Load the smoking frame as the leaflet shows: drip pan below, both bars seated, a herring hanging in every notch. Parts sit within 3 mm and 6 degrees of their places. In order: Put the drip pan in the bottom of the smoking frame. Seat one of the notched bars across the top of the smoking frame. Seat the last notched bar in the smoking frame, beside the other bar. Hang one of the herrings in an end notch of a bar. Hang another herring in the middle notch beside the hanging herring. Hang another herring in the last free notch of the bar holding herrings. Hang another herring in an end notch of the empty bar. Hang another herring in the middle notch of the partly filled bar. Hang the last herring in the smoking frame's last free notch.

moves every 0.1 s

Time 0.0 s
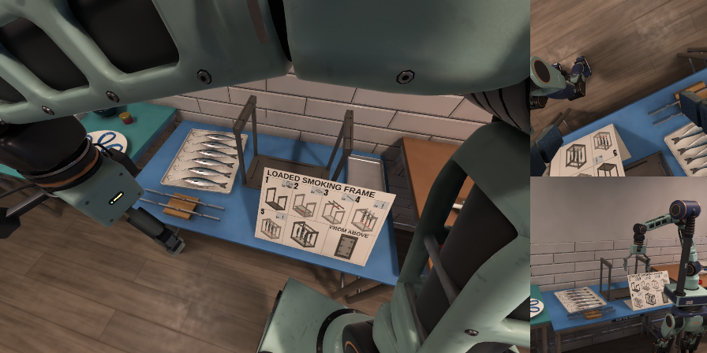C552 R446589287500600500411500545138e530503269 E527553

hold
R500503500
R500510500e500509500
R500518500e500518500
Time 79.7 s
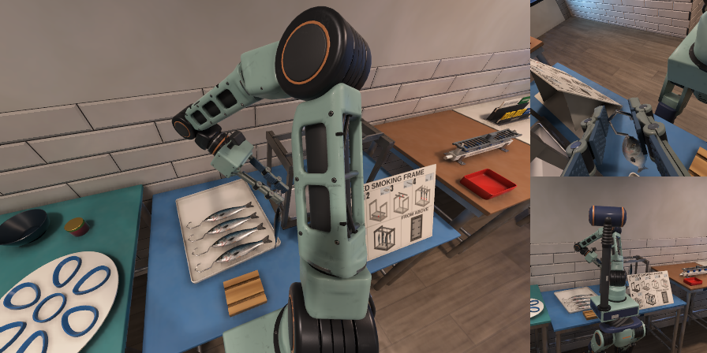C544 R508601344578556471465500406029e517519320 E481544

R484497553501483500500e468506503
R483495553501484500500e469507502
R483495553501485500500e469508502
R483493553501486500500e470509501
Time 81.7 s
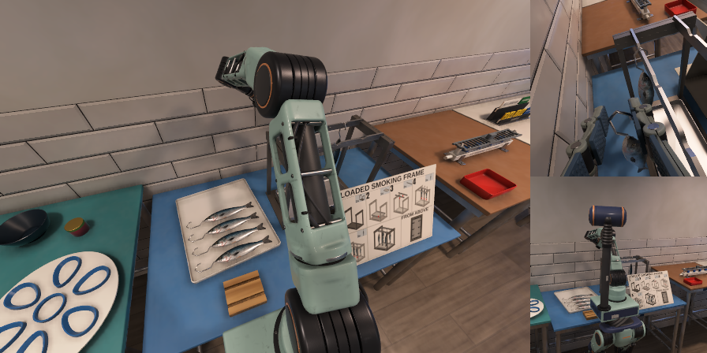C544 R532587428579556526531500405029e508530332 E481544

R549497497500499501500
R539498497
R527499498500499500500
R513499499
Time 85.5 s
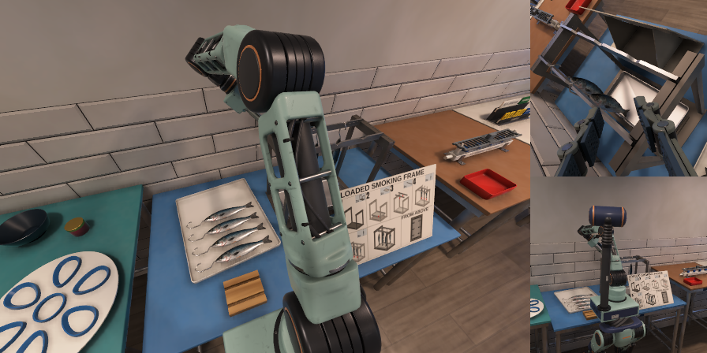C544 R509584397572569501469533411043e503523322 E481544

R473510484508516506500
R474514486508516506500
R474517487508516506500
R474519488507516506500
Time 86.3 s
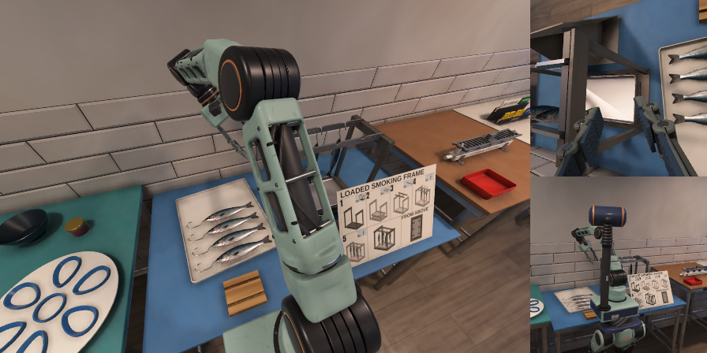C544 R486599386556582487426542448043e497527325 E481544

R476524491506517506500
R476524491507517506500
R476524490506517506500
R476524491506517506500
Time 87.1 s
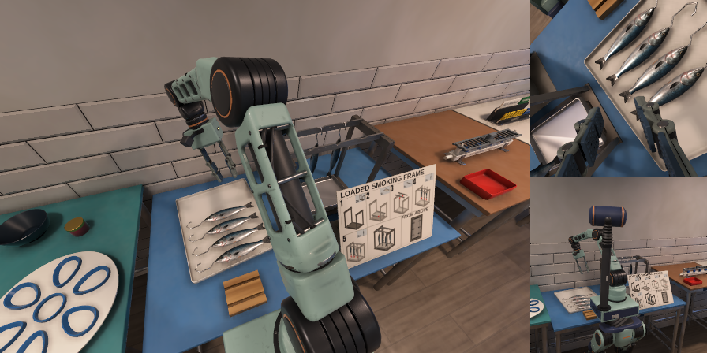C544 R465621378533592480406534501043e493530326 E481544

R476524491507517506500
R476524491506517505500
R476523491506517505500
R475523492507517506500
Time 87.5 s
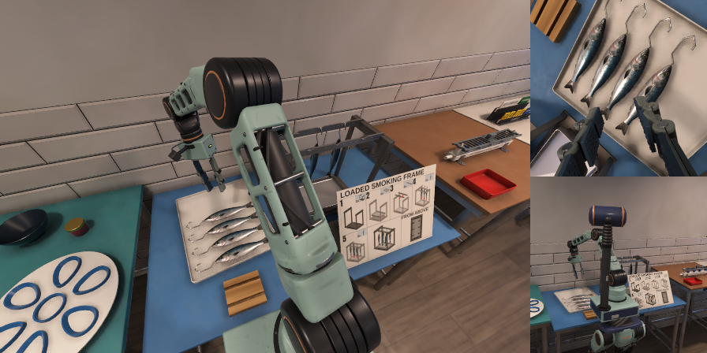C544 R454631374521596482408526529043e491529325 E481544

R476524492507517506500
R476524491506517506500
R476524491506517505500
R476524492507517505500
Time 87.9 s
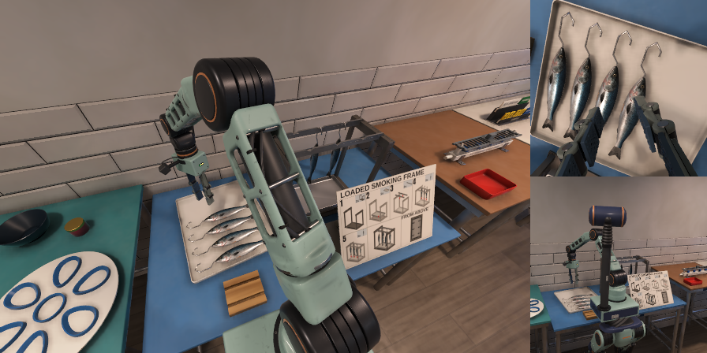C544 R443642371509599488417514554043e488529322 E481544

R476523492507517505500
R476523492507517506500
R476524492507517506500
R478524493507517505500
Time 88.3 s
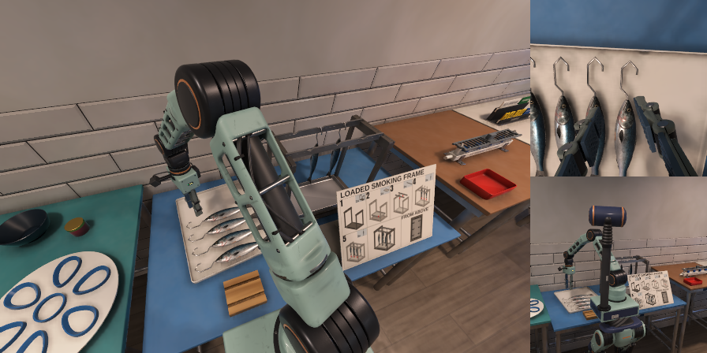C544 R433653367500600497434502575043e482530320 E481544

R478524493507517505500
R480524494506516505500
R484526495506515505500e484509496
R490526499504509503500
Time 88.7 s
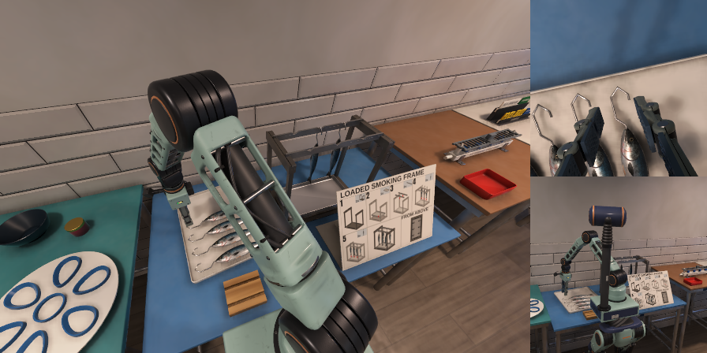C544 R424664365493599508454490588043e475533316 E481544

R495524500502504502500
R498513501
R500504500
hold
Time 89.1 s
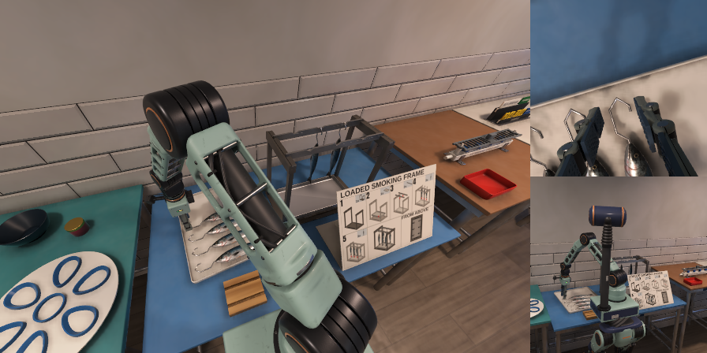C544 R423670365492599510458488590043e472536318 E481544

hold
hold
hold
R499508501
R498516502
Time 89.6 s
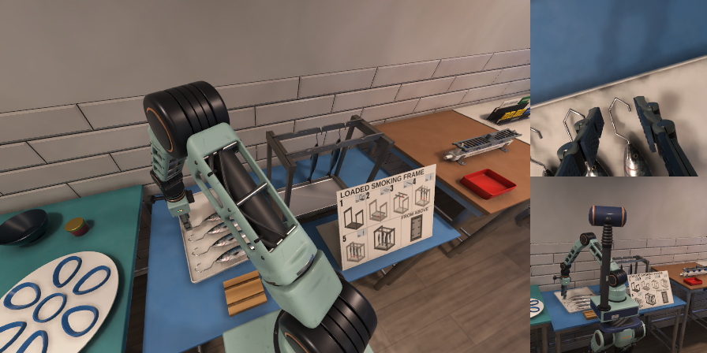C544 R423672365492599510458488590043e471537318 E481544

R498519502
R499516501
R500510501
R500503501500500500500
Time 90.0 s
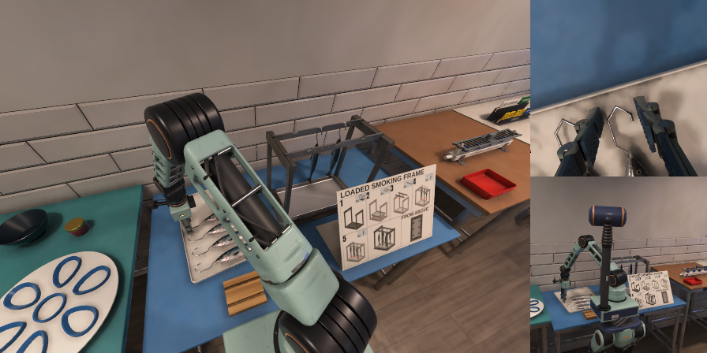C544 R422678366492599510458488590043e469542320 E481544

hold
hold
R500500500500500500483
hold
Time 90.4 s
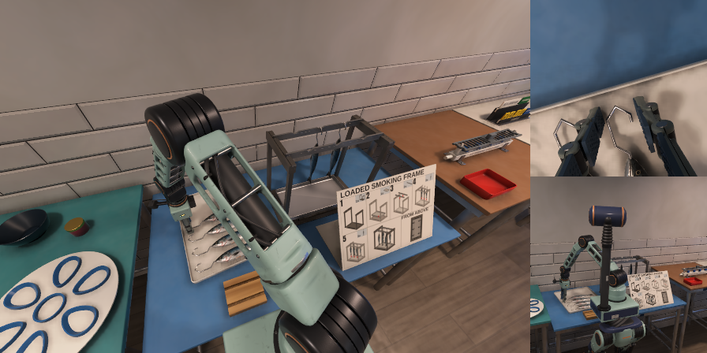C544 R422678366492599510458488590038e469542320 E481544

hold
hold
hold
hold
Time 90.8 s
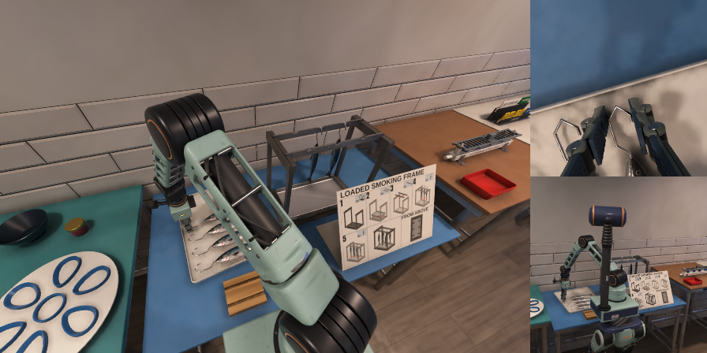C544 R422678366492599510458488590029e469542320 E481544

R500488500497500498496
R499474500495500496500
R499460501494500495500
R499451500494500495500
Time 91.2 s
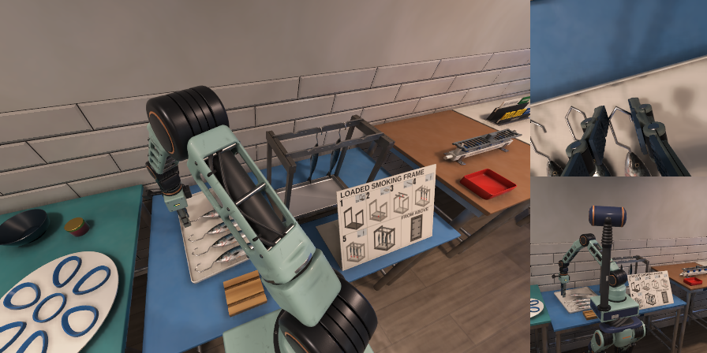C544 R422666366498600503457497590029e471539319 E481544

R500446500495500497500
R502446501497500501500
R503446502496500507500
R505448503494500512500
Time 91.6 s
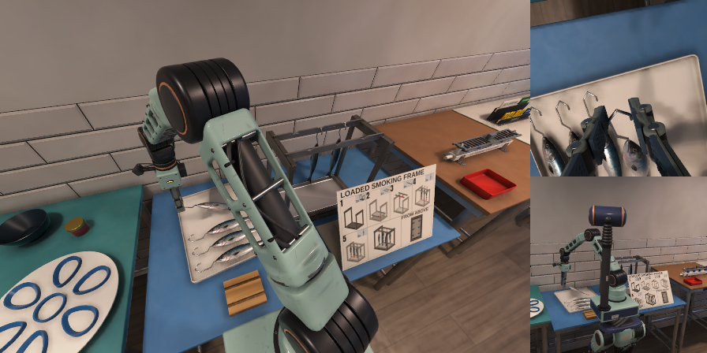C544 R423642366492600496457500591029e480528316 E481544

R506455503492499515500
R506464502492499516500
R505469503492500517500
R505472503491500517500
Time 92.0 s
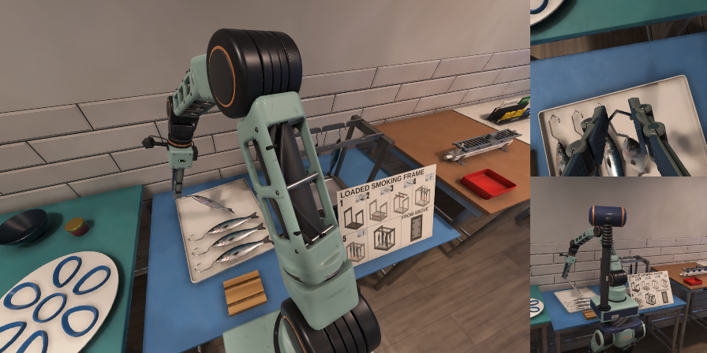C544 R425625368467593485457499590029e496521317 E481544

R505476503491500517500e532498512
R505479503492500517500
R505480502492500517500
R504480502491500517500
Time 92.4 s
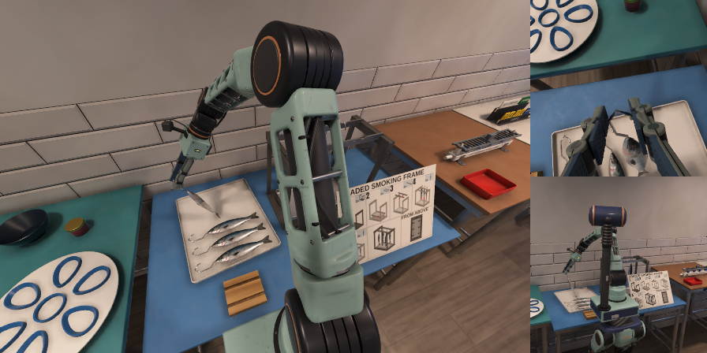C544 R427616368445579474457499590029e509521321 E481544

R504476502491500517500
R504470502492500517500
R506466497493498515500
R509467492493494513500
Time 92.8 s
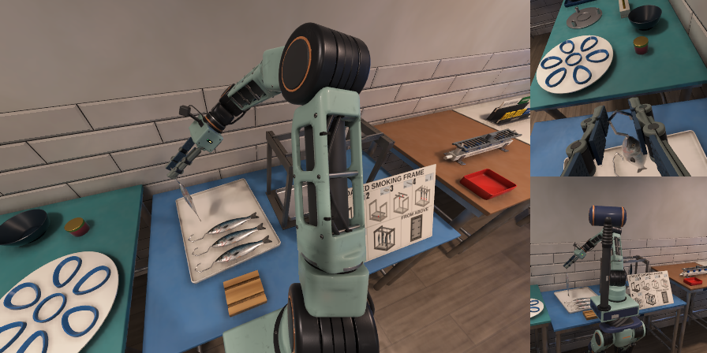C544 R430603368428560465455500589029e518522324 E481544

R517477482495488508500
R525490472498483502500
R529497465499481500500
R532499463500481500500
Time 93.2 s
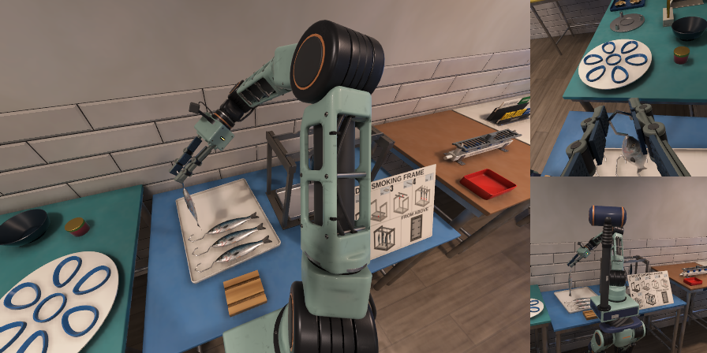C544 R441598356436556446435500576029e522521324 E481544

R534501462500481500500
R535501460500480499500
R535502461500480499500
R535503461500480499500
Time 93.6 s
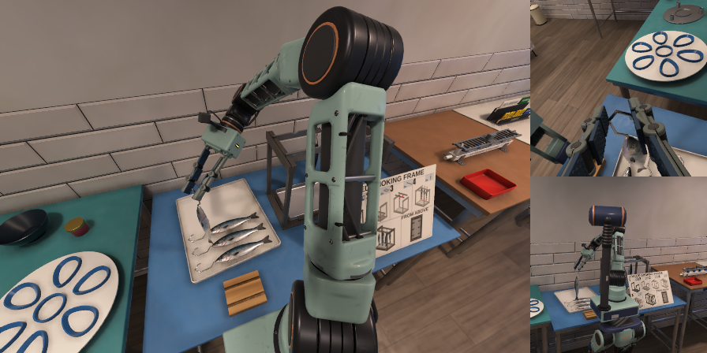C544 R456598338454556431416499555029e524518319 E481544

R536502460499480499500e504493489
R536502460499480499500e504493488
R537503461500480499500e502491486
R536502462500480499500
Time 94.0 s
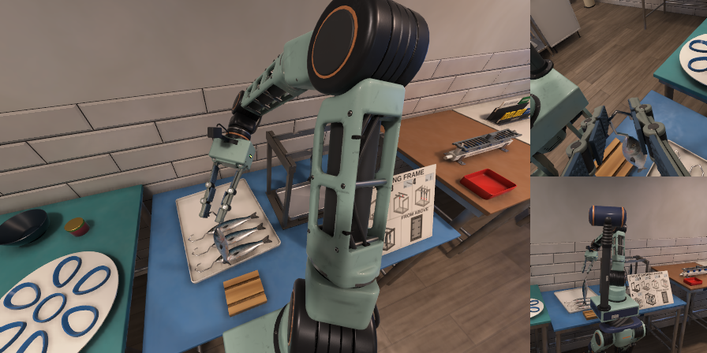C544 R471599321476556421404499529029e526514314 E481544

R535502464500480499500
R535502467500480499500
R535502472500480499500
R534502476500480500500
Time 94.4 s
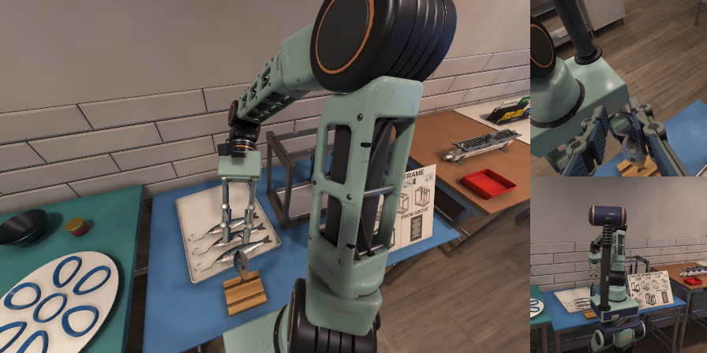C544 R486599308499556417400499500029e525510306 E481544

R532502482500480500500
R531502487500481499500
R528502494500481499500
R526502499500480500500
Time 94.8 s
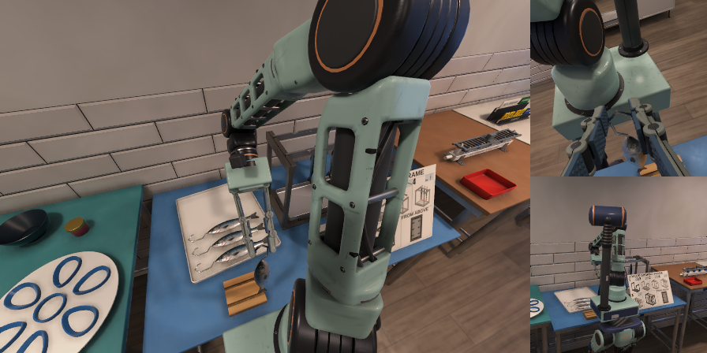C544 R499600303523555420404499471029e524508302 E481544

R524502505501480500500
R522502509501481500500
R519502513500482499500
R515501518500482499500
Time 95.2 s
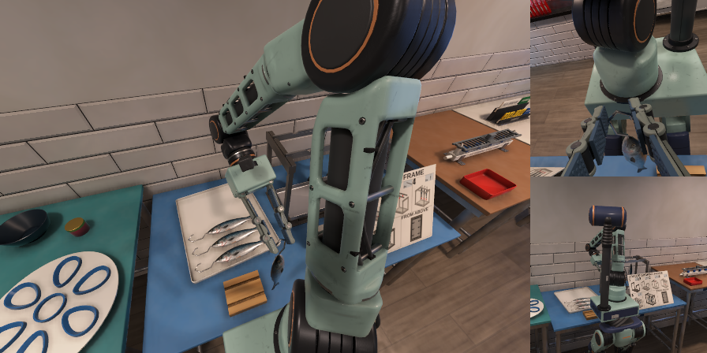C544 R508601308545556430416500446029e522509303 E481544

R512501523500481500500e499506512
R509500526500481500500e499507513
R506500531500481500500e497508516
R502500535500481500500
